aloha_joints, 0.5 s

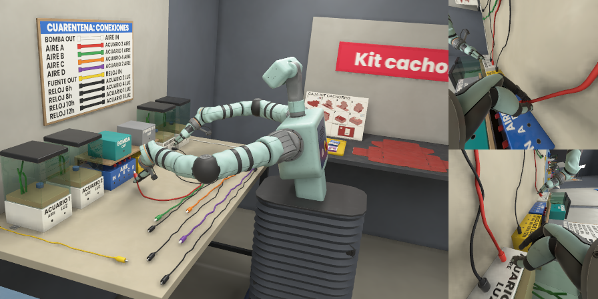R joints 86 61 -72 89 98 -35 -46, 673 -136 898, 66 -2 -75, 4 100 0, 9, tips 13 24 104, 13 54 105, 6 36 62. L joints 65 71 -52 87 113 -51 -74, 648 285 858, 65 10 -75, 4 98 17, 0, tips 12 -31 105, 16 -44 106, 6 -38 53. Torso joints 164. Base. Camera -144 1646 1501, 29 -91 -30, -94 -32 7
[1.135, 1.239, -0.905, 1.527, 1.973, -0.882, -1.296, 0.00, 0.012, -0.031, 0.105, 0.016, -0.044, 0.106, 0.006, -0.038, 0.053, 1.493, 1.060, -1.253, 1.555, 1.706, -0.612, -0.811, 0.11, 0.013, 0.024, 0.104, 0.013, 0.054, 0.105, 0.006, 0.036, 0.062, 0.164, 0.000, 0.000, 0.000]

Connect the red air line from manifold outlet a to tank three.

[1.140, 1.215, -0.905, 1.492, 1.967, -0.882, -1.312, 0.00, 0.013, -0.039, 0.103, 0.015, -0.038, 0.104, 0.006, -0.038, 0.053, 1.492, 1.060, -1.252, 1.554, 1.708, -0.612, -0.813, 0.11, 0.012, 0.023, 0.105, 0.013, 0.054, 0.105, 0.005, 0.037, 0.062, 0.164, 0.000, 0.000, 0.000]
